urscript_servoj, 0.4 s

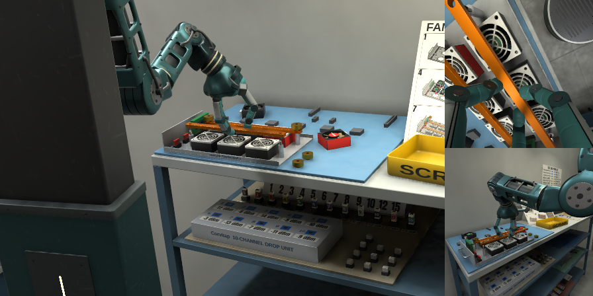R joints -1 8 99 -41 -88 -111, 464 -76 954, 9 -6 -99, -29 95 -8, 32, tips 0 -32 153, 8 5 152, -28 16 152. Torso joints 834. Base. Camera -895 -582 1444, 87 34 -35, 33 -94 -11
servoj([-0.0109, 0.1401, 1.7252, -0.7192, -1.5421, -1.9299])
rq_move(199)
set_thumb([0.000, -0.032, 0.153])
set_index([0.008, 0.005, 0.152])
set_middle([-0.028, 0.016, 0.152])
set_torso([0.834])
set_base([0.000, 0.000, 0.0000])

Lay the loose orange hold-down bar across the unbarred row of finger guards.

servoj([-0.0098, 0.1402, 1.7071, -0.7189, -1.5281, -1.9187])
rq_move(204)
set_thumb([0.000, -0.029, 0.153])
set_index([-0.011, -0.006, 0.138])
set_middle([-0.024, 0.014, 0.151])
set_base([0.000, 0.000, 0.0004])
